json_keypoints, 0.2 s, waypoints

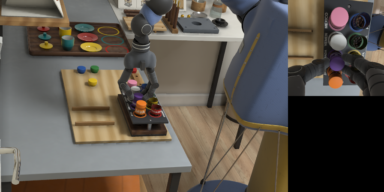R 572 222 121, -7 -1 -100, -98 -18 7, 24, tips 0 -24 176, 15 22 178, -15 23 178. Base. Camera 728 1701 960, -10 -86 -49, -99 4 13
{"arm": {"points": [580.6, 223.3, 240.8, 593.8, 226.0, 119.6, 550.4, 218.0, 122.7], "thumb": [0.0, -24.1, 176.0], "index": [15.2, 22.3, 178.2], "middle": [-15.2, 23.0, 177.6]}, "base": [0.0, 0.0, 0.000]}

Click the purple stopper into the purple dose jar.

{"arm": {"points": [579.7, 222.4, 230.5, 585.8, 223.8, 109.8, 557.0, 218.5, 111.8], "thumb": [0.0, -9.9, 171.1], "index": [15.2, 10.3, 174.6], "middle": [-15.2, 13.0, 174.8]}, "base": [0.0, 0.1, 0.000]}
